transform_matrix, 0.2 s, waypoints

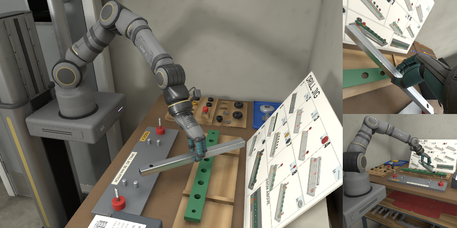R 557 -214 90, 0 1 -100, 66 -75 0, 15, tips 14 26 104, 20 54 105, 5 53 105. Base. Camera 666 -793 534, -25 84 -48, 96 26 -4
matrix: 0.748 0.664 0.002 0.557 0.664 -0.748 0.005 -0.214 0.005 -0.003 -1.000 0.090; gripper: 0.015; thumb: 0.014 0.026 0.104; index: 0.020 0.054 0.105; middle: 0.005 0.053 0.105
base: 0.000 0.000 0.000

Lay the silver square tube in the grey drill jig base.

matrix: 0.882 0.471 -0.003 0.544 0.471 -0.882 -0.002 -0.213 -0.003 0.000 -1.000 0.094; gripper: 0.000; thumb: 0.017 0.045 0.097; index: 0.019 0.043 0.102; middle: 0.005 0.044 0.101
